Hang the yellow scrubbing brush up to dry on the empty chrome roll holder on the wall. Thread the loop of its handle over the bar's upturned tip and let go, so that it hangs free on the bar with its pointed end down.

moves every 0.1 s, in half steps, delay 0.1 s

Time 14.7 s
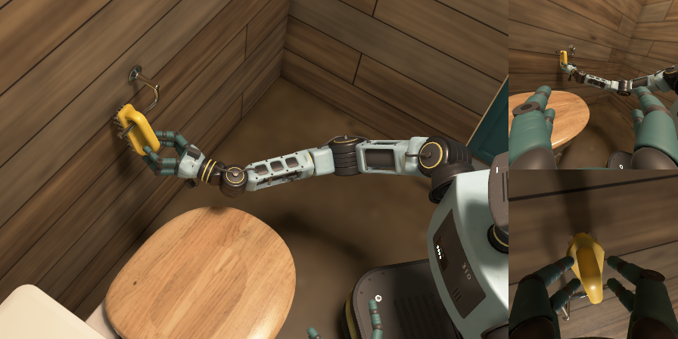C558 R455837477408491538464484408047t519465631i519529630m481529630r481469631e579842477 L561807356464507593590478537112t519566631i519434631m481434631r481566631e633859303

R526502489t500486500i500519500m500518500r500483500
R549500481498500496500i500517500m500517500
R567494473494500488500m500510500e540508540
R582482466491498478500
R587470460488496469500
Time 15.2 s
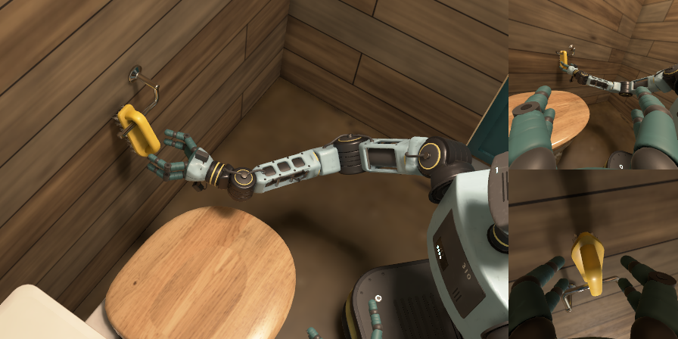C558 R464837473408496538463484408079t519452631i519547631m481547631r481453631e586844484 L561807356464507593590478537112t519566631i519434631m481434631r481566631e633859303

R585458459488494466500
R581452461486494465500
R572456464488494469500
R559464471492496477500
R540474480
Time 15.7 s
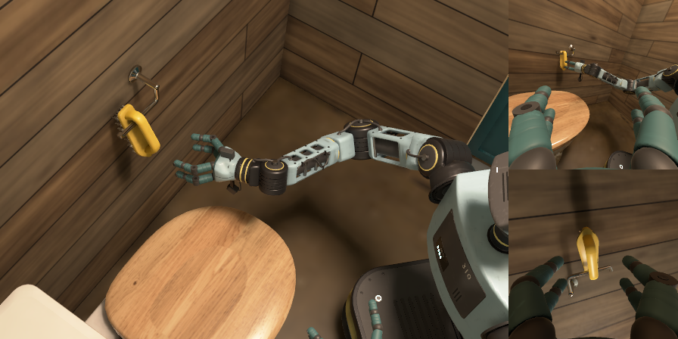C558 R481830465408521534463484408080t519452631i519548631m481548631r481452631e590840491 L561807356464507593590478537112t519566631i519434631m481434631r481566631e633859303

hold
hold
hold
hold
hold
